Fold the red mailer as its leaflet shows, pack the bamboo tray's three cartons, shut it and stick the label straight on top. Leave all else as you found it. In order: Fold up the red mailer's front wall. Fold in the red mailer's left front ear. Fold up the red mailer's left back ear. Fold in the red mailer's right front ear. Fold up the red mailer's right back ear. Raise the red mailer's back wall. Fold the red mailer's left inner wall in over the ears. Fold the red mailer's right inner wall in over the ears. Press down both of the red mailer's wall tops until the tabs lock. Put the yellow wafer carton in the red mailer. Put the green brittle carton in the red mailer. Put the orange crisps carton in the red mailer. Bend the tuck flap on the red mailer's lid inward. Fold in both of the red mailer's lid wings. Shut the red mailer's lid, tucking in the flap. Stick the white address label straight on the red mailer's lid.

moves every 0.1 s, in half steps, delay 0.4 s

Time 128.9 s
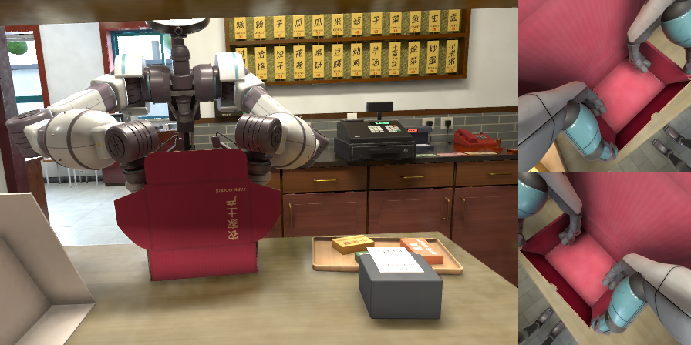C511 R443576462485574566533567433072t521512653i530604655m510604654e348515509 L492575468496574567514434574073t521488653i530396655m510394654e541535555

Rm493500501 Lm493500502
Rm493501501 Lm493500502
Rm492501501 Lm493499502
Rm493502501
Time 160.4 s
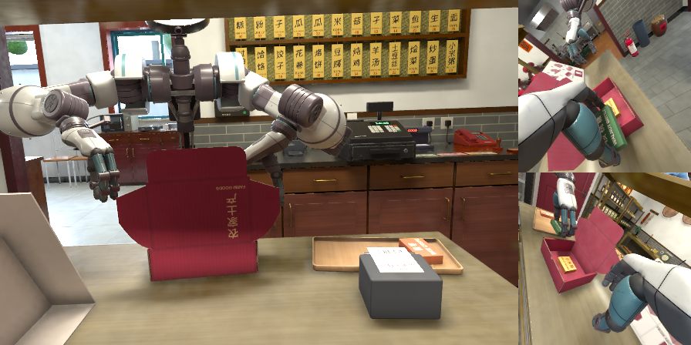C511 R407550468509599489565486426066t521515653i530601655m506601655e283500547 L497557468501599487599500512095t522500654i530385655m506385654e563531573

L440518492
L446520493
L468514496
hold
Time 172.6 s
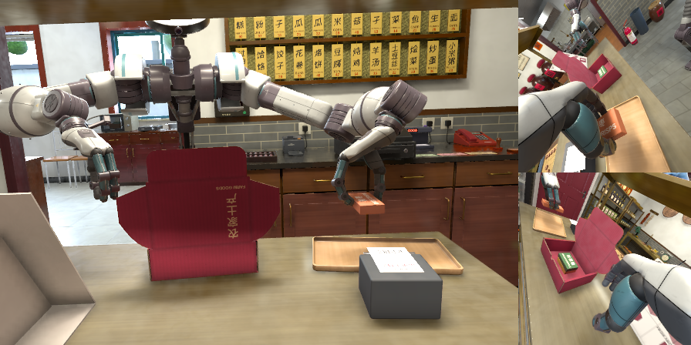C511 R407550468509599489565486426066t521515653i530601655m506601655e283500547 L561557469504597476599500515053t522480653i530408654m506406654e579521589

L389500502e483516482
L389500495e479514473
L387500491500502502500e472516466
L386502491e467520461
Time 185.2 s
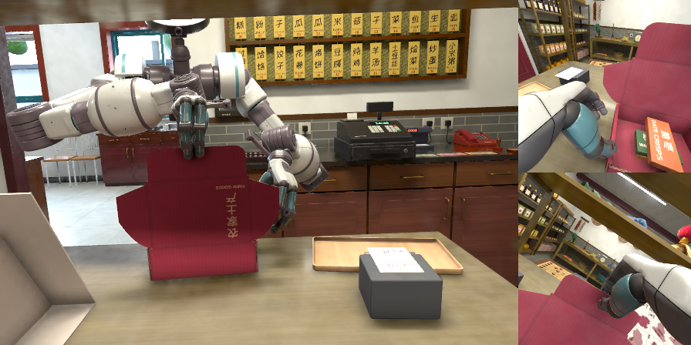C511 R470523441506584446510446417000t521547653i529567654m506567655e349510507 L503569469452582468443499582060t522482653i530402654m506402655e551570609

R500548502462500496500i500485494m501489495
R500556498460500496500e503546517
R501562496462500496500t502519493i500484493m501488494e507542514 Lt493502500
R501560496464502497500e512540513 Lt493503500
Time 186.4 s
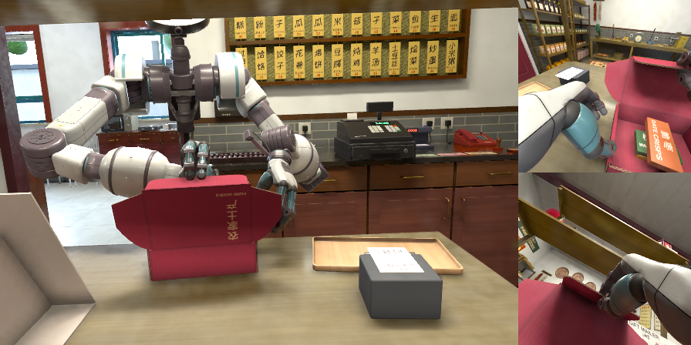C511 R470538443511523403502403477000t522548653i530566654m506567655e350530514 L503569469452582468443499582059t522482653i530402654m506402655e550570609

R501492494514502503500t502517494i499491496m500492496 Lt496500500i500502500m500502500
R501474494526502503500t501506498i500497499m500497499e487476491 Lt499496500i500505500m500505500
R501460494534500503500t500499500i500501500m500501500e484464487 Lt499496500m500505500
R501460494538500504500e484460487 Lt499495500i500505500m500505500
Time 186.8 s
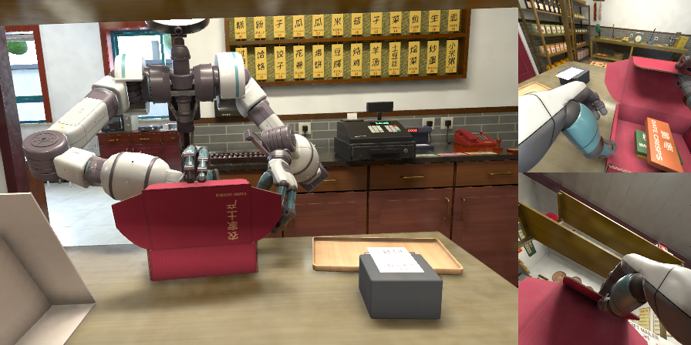C511 R470540443512520403502402480000t522548653i530566654m506567655e351532515 L503569469452581468443499582059t521482653i530402654m506402655e550570609

R501458494540500506500t500499500i500501500m500501500 Li500504500m500505500
R501458496538500506500t500499500i500501500m500501500 Lt498495500i500504500m500505500
R500458508530498504500t500497500i500503500m500503500 Li500503501
R498458520518498504500t500493500i500507500m500508500e494470489 L501506496t498494500
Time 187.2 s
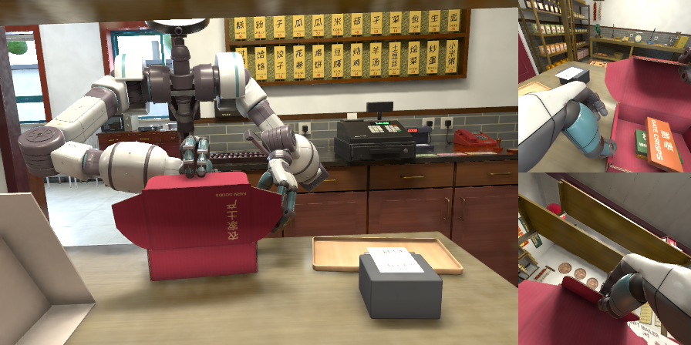C511 R470536443510530405503405470000t522547653i530566654m506567655e349528513 L503569469452582468443499582056t522481653i530405654m506405655e551570609

R496462530510500502500t500489499i500510500m500511499e496474491 L511494498i500501500
R495472536508500500500t500486499i500512501m500512500 L522478501t498493499
R489480534509500494500t500485499i500512500m500511500 L535456501i500502499m500501500
R479494530512498490500t500491500i500510500m500509500 L538450504i500501500m500500499
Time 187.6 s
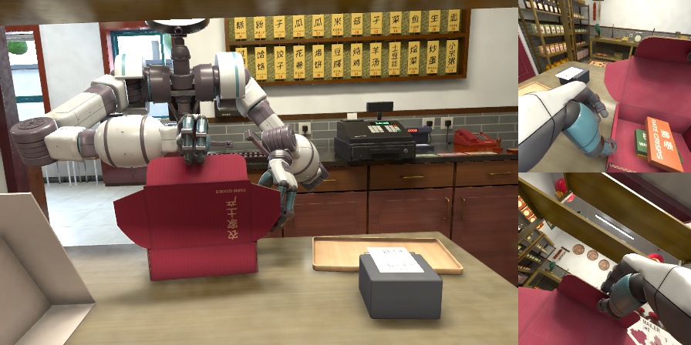C511 R470527443509557418506418444004t521545653i530569654m506569655e347520511 L503569469452582468444499583049t523480654i530410655m506411655e551570609

R463502523515496485500t500497501e454508517 L537454499497502504500t500499500i501500500m500499500
R447504518517496477500e434506525 L533464490496504507500i500499500m500499500
R434508515520494473500e415508536 L531472478493508515500
R428506514520492471500t500501500e403508543 L532476466489510522500
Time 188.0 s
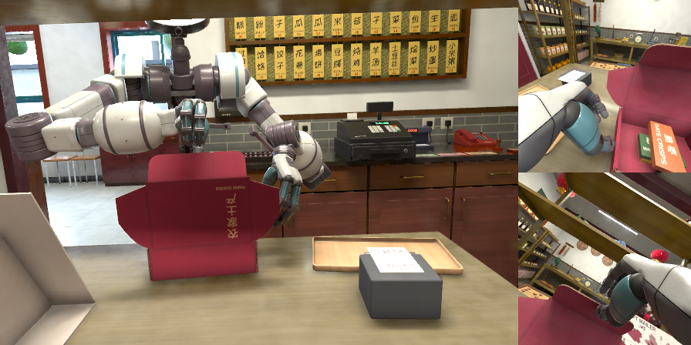C511 R468521450510562422506422438031t521530652i530581655m506582655e345517510 L507564469452582468443500582041t521473653i530412655m506412655e553568609

R426510511521492470500e400506549 L531482459486512528500
R429508508521492470500e404500552 L530484453484514529500
R434510505520492473500e411494553 L529488451483514531500
R438510502519492475500e417492554 L525492448483514533500
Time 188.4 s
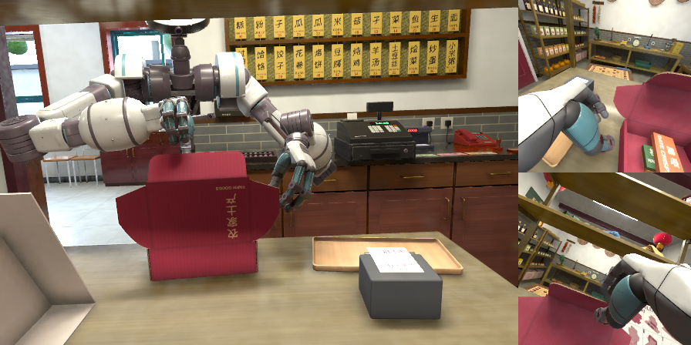C511 R461522455520568429498428430040t521527653i530587654m506588654e332519515 L514556468449579467445499584040t521473653i530412654m506411654e557564608

R443510500517494475500e426490552 L523496448483514533500
R445512499517494475500 L520500451484512529500
R445514499520492473500 L512500470488506518500
R444516495522490472500
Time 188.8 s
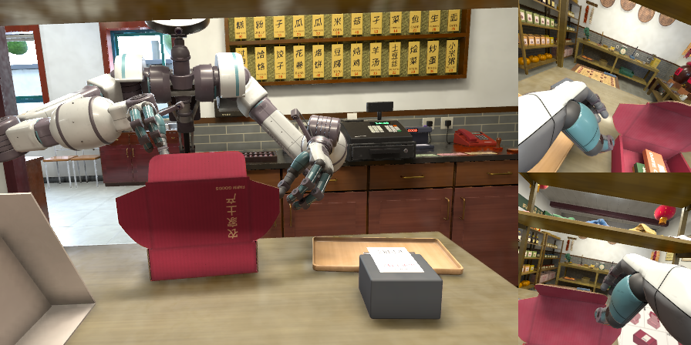C511 R445523458541571443488442419040t521528653i530588654m506588654e312519526 L520551458429562466455498589040t521472653i530412654m506411654e557564606

R448522487520490471500
R453532478520490471500e454484546 L498500502
R461544463522492472500
R463552450522492472500
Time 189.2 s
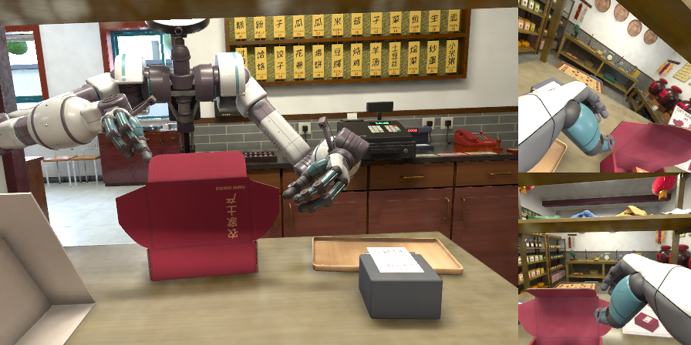C511 R434526458557569455483457412040t521528653i530588654m506588654e297517537 L524550448416543467464500593040t521472653i530412654m506411654e552565599

R468566438522492472500
R469572430520494471500
R475576423521494470500e515512489
R479576424520494473500
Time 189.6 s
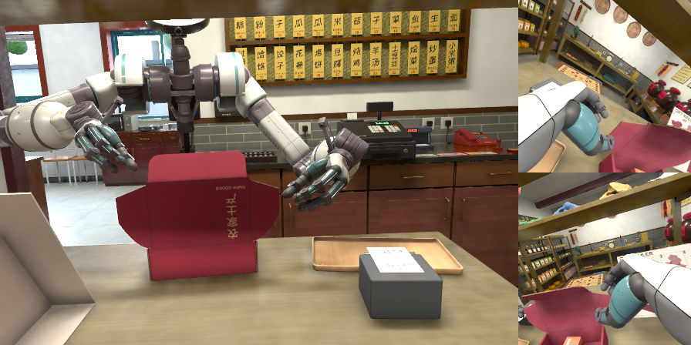C511 R424531454573561469482474405040t521528653i530588654m506588654e287514547 L523549448416542467463500593040t521472653i530412654m506411654e551565599

R488546449511496484500
R496520481
hold
hold
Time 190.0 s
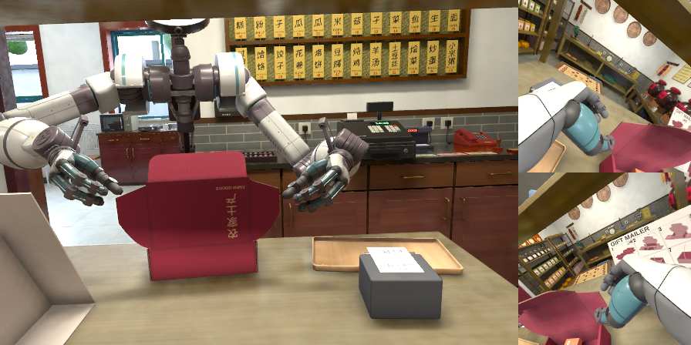C511 R419546441586548483484494402040t521528653i530588654m506588654e287516548 L523549448416542467463500593040t521472653i530412654m506411654e551565599

R502498502500500500500
hold
R500502498 L500504498
hold
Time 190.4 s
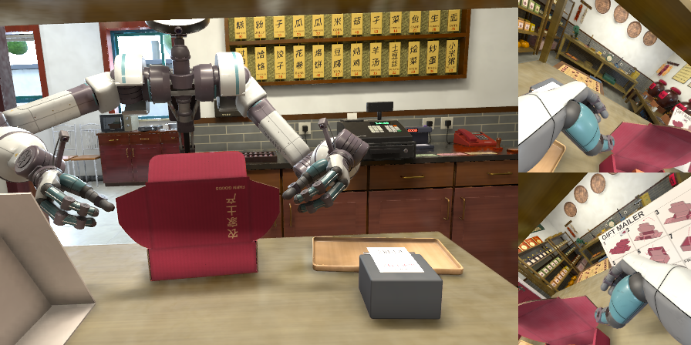C511 R417551435590542487485500401040t521528653i530588654m506588654e289516545 L523550448416542467463500593040t521472653i530412654m506411654e551565599

hold
hold
R521500496500502500500t500504500i500498500m500497500 L480502490t500497500i500503500m500503500
R542502492t500505500i500496500m500496500 L461504480t500495500i500504500m500505500
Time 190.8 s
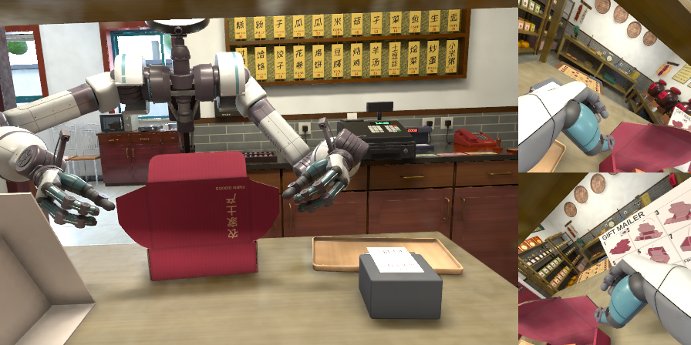C511 R417551435590542487485500401040t521528653i530588654m506588654e289516545 L523550448416542467463500593040t521472653i530412654m506411654e551565599

R550504496t500505500m500496500 L453504482i500504500
R543502501t500504500i500496500m499496500 L457502489t500496500i500504500m500505500
R536500505t500504500i500496500m499496500 L464498497t500496500i500504500m500505500
R525498505t500504500i500496500m500496500 L473498501t500496500i500504500m500505500
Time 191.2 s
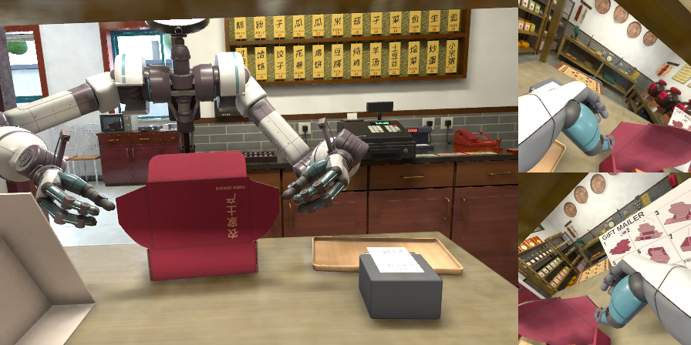C511 R418551435590542486485500401039t521528653i530587654m506587654e290517545 L522550448416542467463500593040t521472653i530412654m506412654e551566599

R514498503t500504500i500496500m500496500 L485500501t500496500i500504500m500505500
Rt500504500i500496500m500496500 Lt500496500i500504500m500505500
R500502500t500504500i500496500m500496500 Lt500496500i500504500m500505500
Rt499504500i500496500m500495500 L500500500t500496500i500505500m500505500
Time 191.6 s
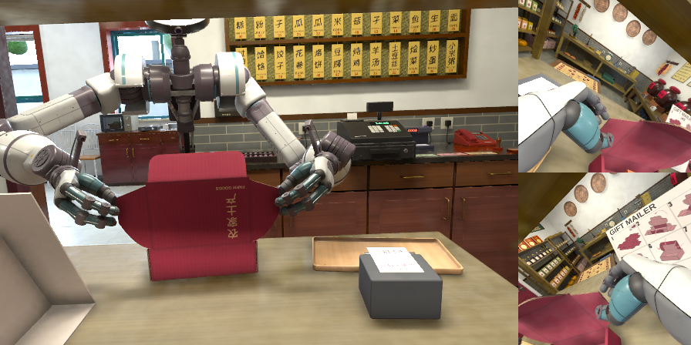C511 R427552434590542486485500401029t522533653i530583654m506583654e296522542 L514550445416542467463500593030t521467653i530417654m506417654e547567596

Rt499504500i500496500m500495500 Lt500496500i500505500m500505500
Rt500504500i500496500m500495500 Lt500496500i500505500m500505500
Rt500504500i500496500m500495500 Lt500496500i500505500m500505500
Rt500504500i500496500m500495500 Lt499496500i500505500m500505500
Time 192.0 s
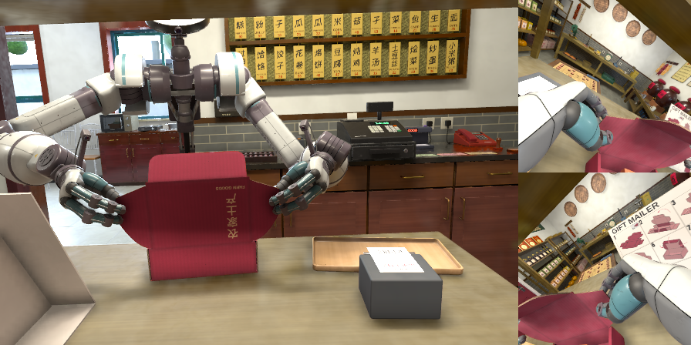C511 R430551435590542486485500401020t522538653i530578654m506578654e297524541 L511550445416542467463500593019t522462653i530421654m506424654e547568596

Rt500504500i500496500m500495500 Lt499496500i500505500m500505500
Rt500499500i500495500m500495500 Lt500495500i500505500m500501500
Rt500499500i500495500m500499500 Lt500499500i500501500m500501500
Ri500495500 Lt501494498i500503498m500503498
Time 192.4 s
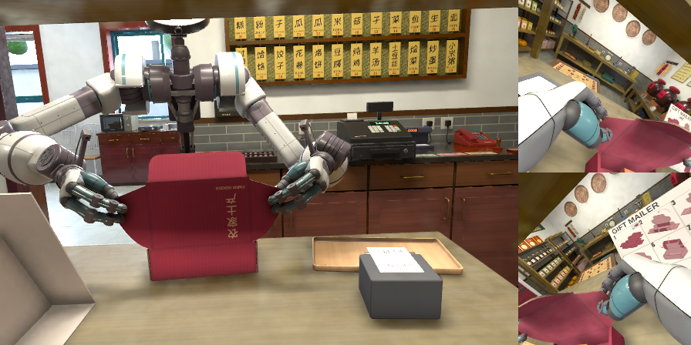C511 R430551435590542486485500401010t521543653i530573654m506572654e297524541 L511550445416542467463500593009t522458653i530427655m506430655e547568596

Rt500507498i500499499m500499499 Lt501490496i500505497m500505497
Rt501512497i499497498m500496499 Lt501486495i500507497m501506497
Rt501516495i499494497m501495498 Lt501487496
Ri499493497m501494498 Lm501506498
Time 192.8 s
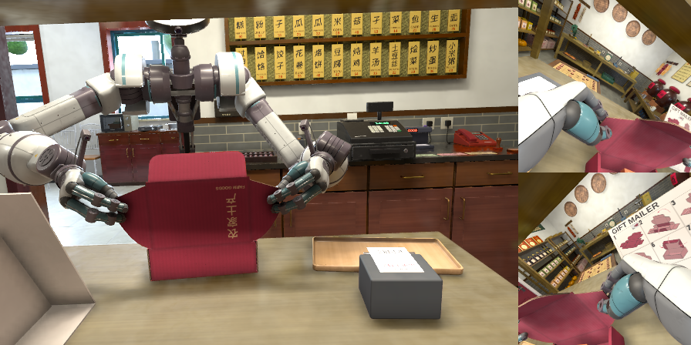C511 R429551435590542486485500401003t521544654i530567655m506567655e297524541 L511550445416542467463500593001t521454654i530433655m506432655e547568596

R500502500t501513496i500492497m501494497 L502498500
hold
R498502502i500493497 L502498500m500506497
hold
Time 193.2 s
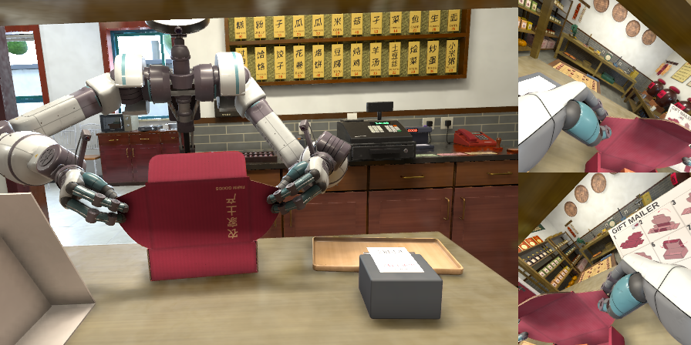C511 R430551435590542486485500401000t522547653i530566654m505567655e297524541 L511550445416542467463500593000t522453653i530434653m506433654e546568596

hold
hold
R502504509502516500500 L500500510502484500500
R503504517502530500500e514572529 L496502518502468500500
R501504525500538500500e522582533 L493500525500462500500
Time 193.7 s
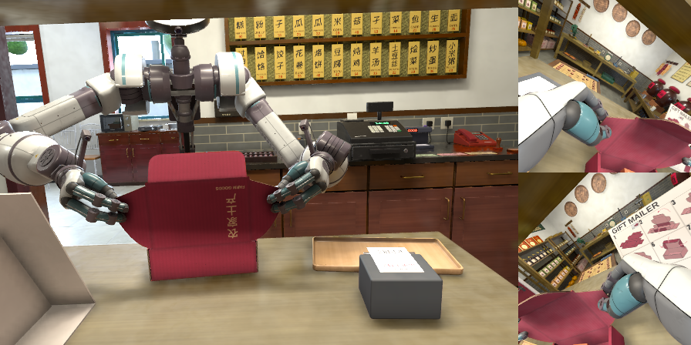C511 R430552435590542486485500401000t522547653i530566654m506567655e297524541 L511550445416542467463500593000t522453653i530434654m506433655e547568596

R501504523500540500500e531578527 L491500523500460500500
R504506521500540500500e538574522 L492502521500460500500
R504506521500540500500m500492496e544568515 L490504520500462500500
R505506524500540498500e549564510 L487502522500462500500
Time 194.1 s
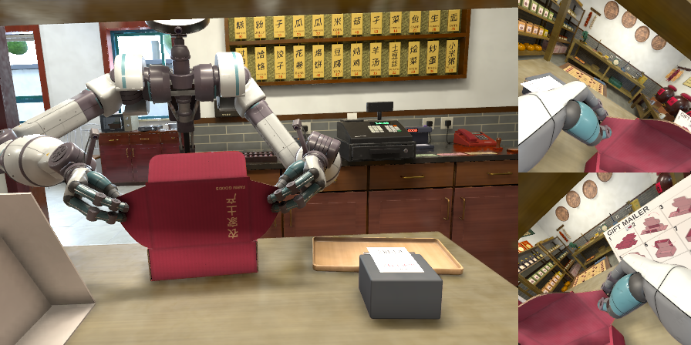C511 R430552437587543475472501404000t522547653i530566654m506567655e298531544 L511550447421543456451500587000t522453653i530435654m506433655e545570600

R507508526500540498500e556562505 L485502523500462500500m500509496
R511508527500538500500 L481502523500464500500
R513506527502534500500 L479504520502468500500e417532507
R517506526502528500500 L478504520502474500500e451518508
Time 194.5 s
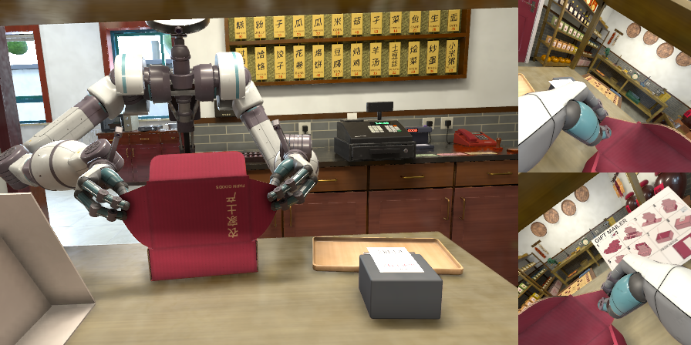C511 R430552440578543455450500414000t522547653i530565654m506569655e305545549 L510550450434542438431500573000t521453653i530435653m506431656e532581607

R519506524500524500500t501512496i500495498m500490495 L476502516500480500500e478508510
R515504515500516500500 L482502510500488500500e489504506
R509504506 Le496500499
hold
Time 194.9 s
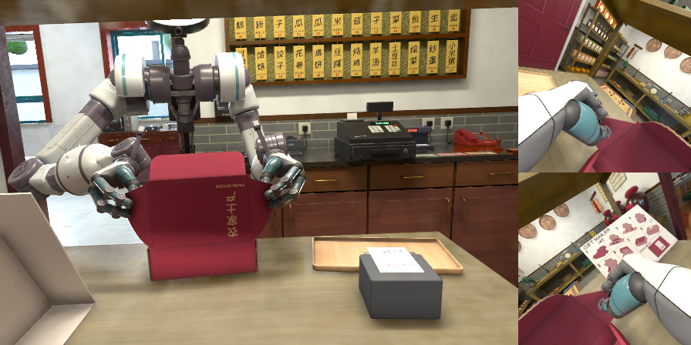C511 R431552446564542436429500429000t521547653i530565653m506569655e316556549 L508550455452542423415500553000t521453653i530435653m505431656e513590609

hold
R513502507502504498500 L485500505502494500500e498500500
R523502517502510498500 L473500511502488500500e496502501
R529502520502510500500 L469500512500488500500e492502500
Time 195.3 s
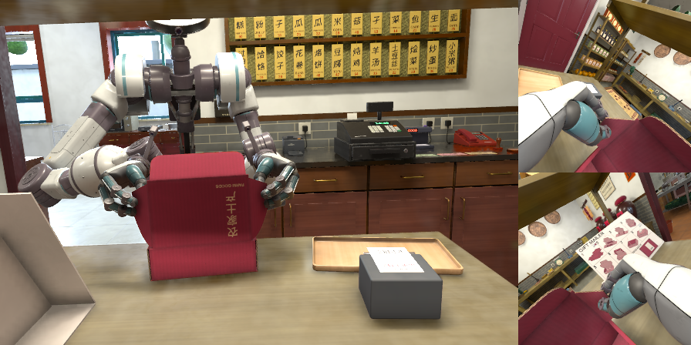C511 R433552449556542429422500438000t521548653i530566653m505568655e324561549 L506551458460542419410500544000t521453653i530435653m505432655e510592611

R529500518500510500500 L469500510500490500500e490502498
R530500514500508500500 L466500507500492500500e493500496
R530502514500506500500 L467500503e499498496
R528504514500506500500t499512496m501495498 L471504502502498500500e505498495
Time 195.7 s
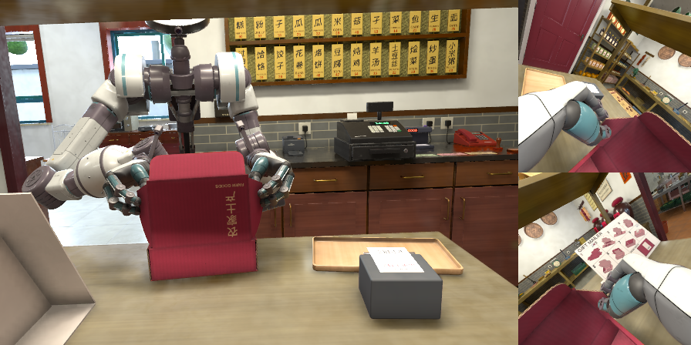C511 R435552451554542427419500441000t522548653i530566654m505567654e327563548 L503550459464542417408500539000t521453653i530434654m505433655e509592611

R523508515 L476506505e512498500
R517516518502498500500 L481512512500502500500e514500513
R510522522502494500500 L484520517500506500500
R507530528502492500500 L487528522502510500500
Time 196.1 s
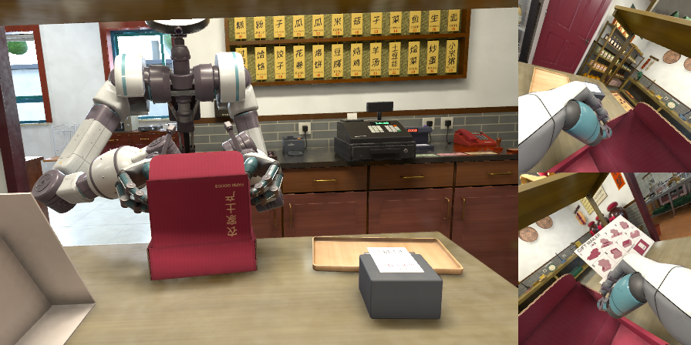C511 R440552454549542424416500446000t523547653i530568654m505565653e335566547 L498550461469542415406500534000t522453653i530433654m505435654e508592611

R507536528502488498500 L489534524502512500500
R505536524502488498500e469502520 L490536520502512500500
R504540521502488500500e470500518 L490540518502512500500
R505544517502488500500e469500520 L492544517504514501500
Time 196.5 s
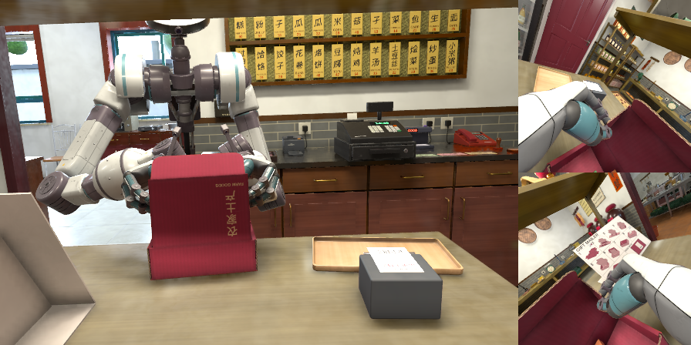C511 R441555457548542423415499447001t523546653i530569654m506566654e337568549 L496553464470541414406500534001t522454653i530431655m505434654e510592614

R503546515504488499500e471502521 L493546513504514503500
R505530507502490498500 L493530505
L492520498
hold
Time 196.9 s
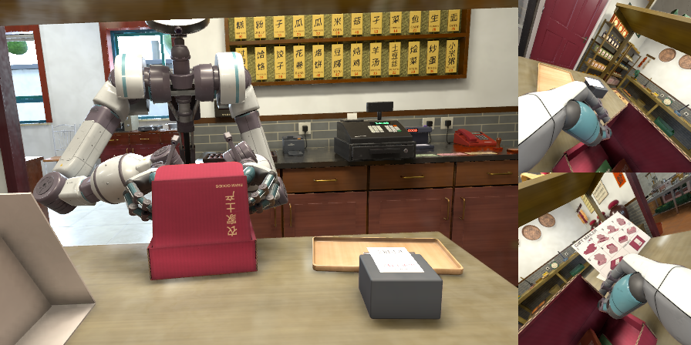C511 R441561463552541425418499442003t522546653i530571655m506566654e332569553 L495559469465541416408501539002t521455653i530430655m505434655e513593622

hold
R507502495t500511497i499492498m500496498 Lt504485495m501506497
R507498495t500504499i500497499m500498499
R505494497t500499500i500501500m500501500
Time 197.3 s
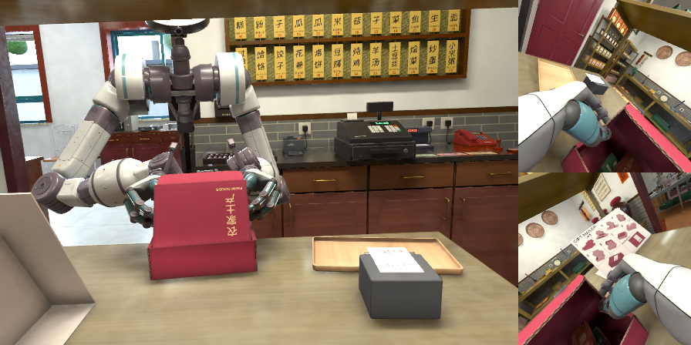C511 R440565465555541427420499440003t521545653i530571655m506566654e328570556 L495563471462541417409501542003t520455653i530430655m505433655e515593628

R502494498
R498492510502496500500m500502500
R493490525t500499500i500500499 Li499512496
R488488540t500498499i500501499m500503500e477496514
R482488549t500494499i500504499m500508500e472494517
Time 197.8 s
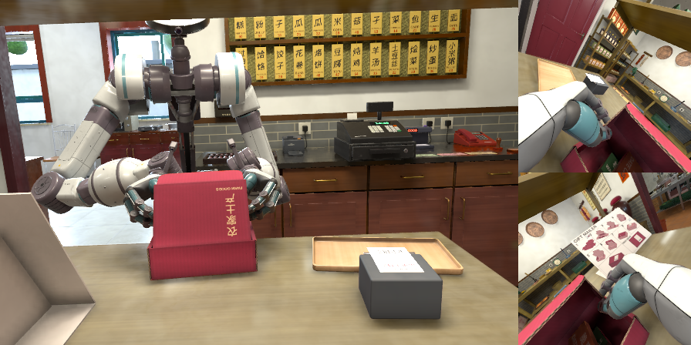C511 R440565465555541427420500440005t521544654i530571655m505566654e328569556 L495563471462541417409501542003t522455653i530430655m506433655e515593628

R470484549t501490499i500508499m500512500e461492521
R459480543t501489500i499512499m500513500e453486521
R452470533t501490500i499511500m500513500e450478516
R454468523t500490500i500510500m500512500
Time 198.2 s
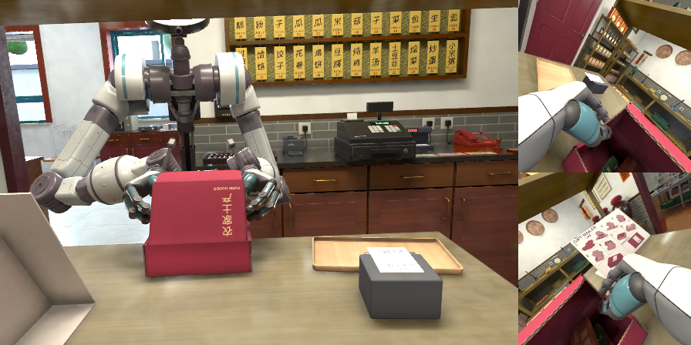C511 R439563468556542429421500439009t521542654i530575655m505568654e325569558 L495563471462541417409500542000t523453653i530431655m506434654e515593628

R471468512502496502500t500490500i500509500m500511500
R489468502505494507500t500489500i500510500m500511500 Lt500488496
R501464494507488514500t500488500i500511500m500511500
R506466491510482518500t500490500i500509500m500510500e482456459
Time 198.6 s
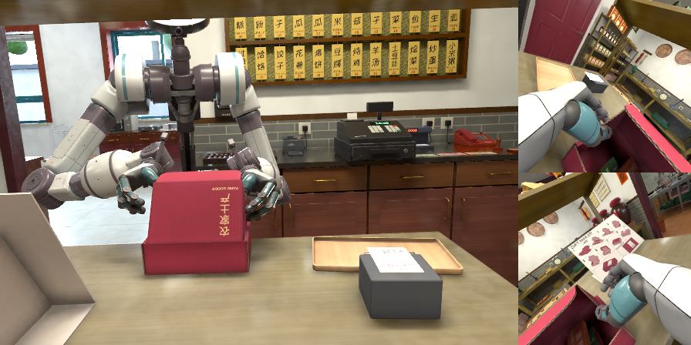C511 R431558479556542429421500438034t522531653i530587654m505583654e316566562 L494563471461541418410500543000t523453653i530432655m506434654e516593627

R504464491512478523500
R502466490513476525500
R504470491515474528500
R506472489515474528500
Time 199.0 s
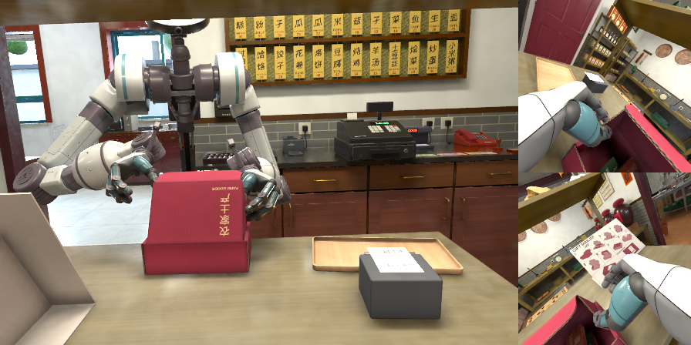C511 R427552480557547433424498435059t521519653i530598654m505597654e311561560 L494563471461541418410500543000t522453653i530432654m506434654e516593627

R508474489515474526500
R509476487515474526500
R509476487515474526500e503446456
R511478486515476526500e510448453
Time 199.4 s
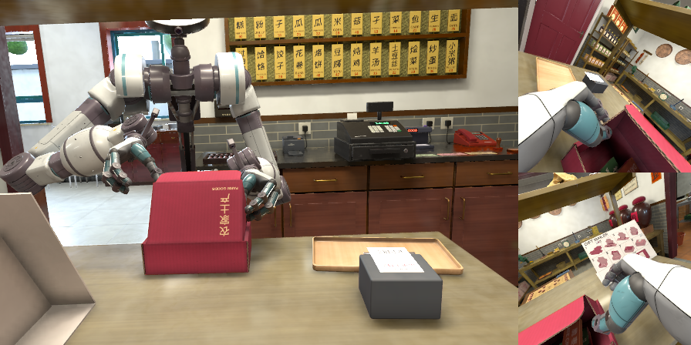C511 R428545479557563448437493422071t521512653i530604654m505603654e308550551 L494563471461541418410500543000t522453653i530432654m506434654e516593627

R517480485515478526500
R524484484515478526500
R532484484515476526500
R539484481515476526500
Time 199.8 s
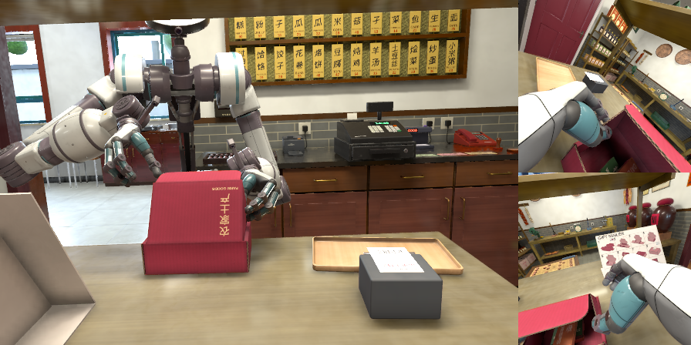C511 R429541477552578465454491411071t521512653i530604654m505603654e307540542 L494563471461541418410500543000t522453653i530432654m506434654e516593627

R545484481515476526500
R551486480513476525500
R557486479513476525500e571462445
R562488478513476525500e576458446
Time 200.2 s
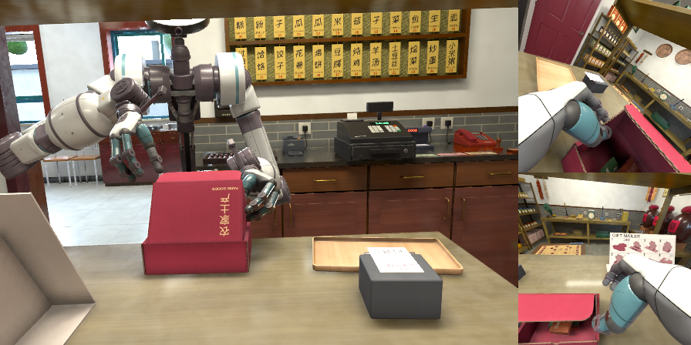C511 R434537475541590483471495404071t521512653i530604654m505603654e313532532 L494563471461541418410500543000t522453653i530432654m506434654e516593627

R564490476513474525500
R568494477515474526500
R570494476513476525500
R568496477512478523500
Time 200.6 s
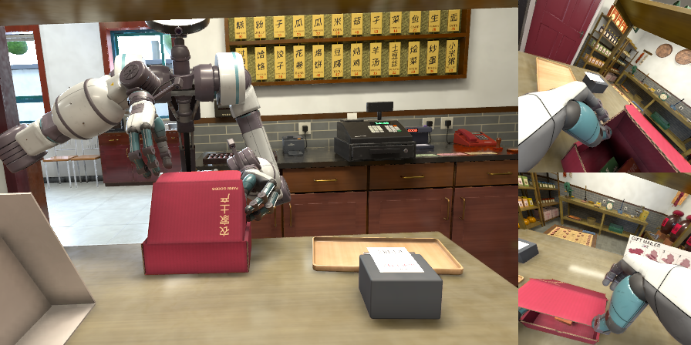C511 R443535472525597499489501401071t521512653i530604654m505603654e327525520 L494563471461541418410500543000t522453653i530432654m506434654e516593627

R544500487507486514500
R515500495
hold
R496500499 L496504499502502498500
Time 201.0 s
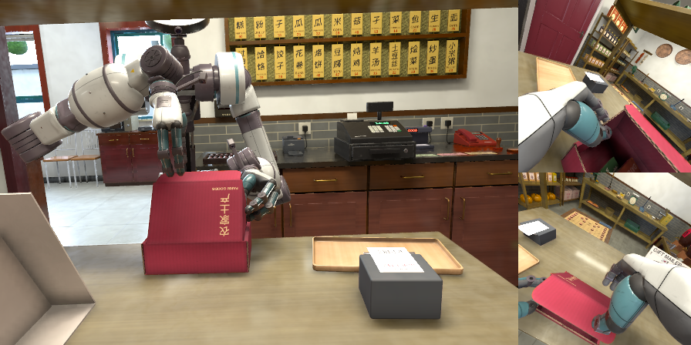C511 R457533467505599512506512401071t521512653i530604654m505603654e346517510 L494563471461541418410500543000t522453653i530432654m506434654e516593628

hold
R502500498500500500500
hold
R497510504500504500500 L498502498t500494498i500505498m500502499
